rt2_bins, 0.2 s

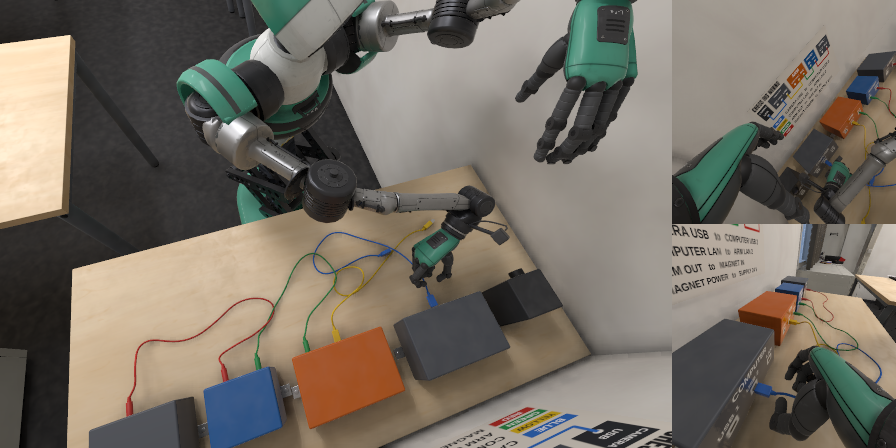R 658 -112 807, 45 -30 -84, -50 -86 3, 15, tips 17 25 106, 17 68 107, 6 43 75, -10 40 66, -21 39 60. L 595 -11 1220, 4 -7 -100, -61 79 -8, 96, tips 15 12 123, 21 -106 124, 4 -106 125, -13 -107 122, -28 -104 102. Base. Camera 581 -434 1516, -25 36 -90, 75 66 6

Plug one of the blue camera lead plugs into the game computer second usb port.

0 134 123 122 128 128 128 214 128 128 128 128 128 128 128 128 128 128 128 128 128 128 128 128 128 128 128 128 128 0 128 128 128 128 128 128 128 128 128 128 128 128 128 128 128 128 128 128
